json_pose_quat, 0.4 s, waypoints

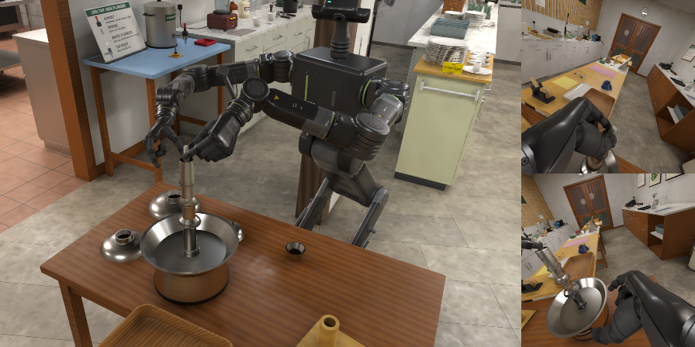R 631 -126 273, 6 76 -64, 100 -9 0, 49, tips 15 3 125, 15 91 125, 7 44 74, -10 40 66, -21 39 59. L 713 62 393, 65 -50 -58, -61 -79 0, 0, tips 14 -35 124, 16 -55 126, 6 -45 63, -10 -43 56, -22 -41 51. Base. Camera 1257 768 856, -65 -57 -50, -68 73 5
{"right": {"position": [0.631, -0.126, 0.273], "rotation": [0.286, -0.668, -0.613, -0.310], "gripper": 0.049, "thumb": [0.015, 0.003, 0.125], "index": [0.015, 0.091, 0.125], "middle": [0.007, 0.044, 0.074], "ring": [-0.010, 0.040, 0.066], "little": [-0.021, 0.039, 0.059]}, "left": {"position": [0.713, 0.062, 0.393], "rotation": [0.149, 0.841, -0.285, 0.436], "gripper": 0.000, "thumb": [0.014, -0.035, 0.124], "index": [0.016, -0.055, 0.126], "middle": [0.006, -0.045, 0.063], "ring": [-0.010, -0.043, 0.056], "little": [-0.022, -0.041, 0.051]}, "base": [0.000, 0.000, 0.000]}

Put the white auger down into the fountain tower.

{"right": {"position": [0.630, -0.125, 0.274], "thumb": [0.015, 0.004, 0.125], "middle": [0.007, 0.044, 0.075], "ring": [-0.010, 0.040, 0.067], "little": [-0.022, 0.039, 0.059]}, "left": {"position": [0.715, 0.067, 0.394], "rotation": [0.206, 0.795, -0.396, 0.411], "thumb": [0.015, -0.043, 0.122], "index": [0.017, -0.046, 0.123], "middle": [0.006, -0.045, 0.064], "ring": [-0.010, -0.043, 0.058], "little": [-0.022, -0.041, 0.052]}}
